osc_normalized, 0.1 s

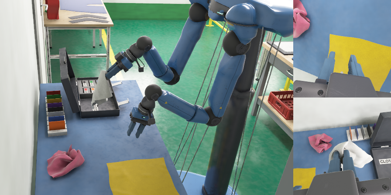R 578 -15 364, 73 1 -68, 7 -100 6, 9. L 487 198 167, 33 0 -94, -94 6 -33, 32. Base. Camera 792 1448 1102, -23 -83 -50, -97 23 8

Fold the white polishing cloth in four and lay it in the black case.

[-0.008, 0.115, -0.028, -0.073, 0.009, 0.067, 0.85, -0.017, 0.097, -0.027, 0.017, -0.012, -0.025, 0.32, 0.000, 0.000, 0.000]
